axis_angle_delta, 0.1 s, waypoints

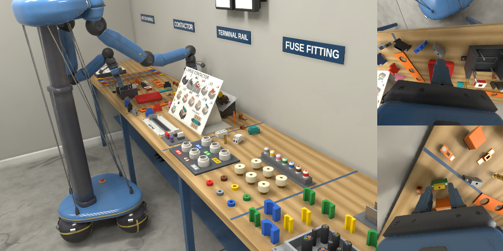R 672 -284 946, 0 -1 -100, -85 -53 0, 40. L 273 -24 989, 16 -19 -97, 49 86 -9, 0. Base. Camera -822 -2125 1623, 57 73 -38, 77 -64 -8

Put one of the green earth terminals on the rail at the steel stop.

right position: -0.1 0.0 0.0; rotation: -0.10 0.01 -1.00 0.8
left position: 0.3 -0.5 -1.2; rotation: 0.21 -0.07 -0.97 9.2; gripper: 4.0
base: 0.0 0.0 0.1
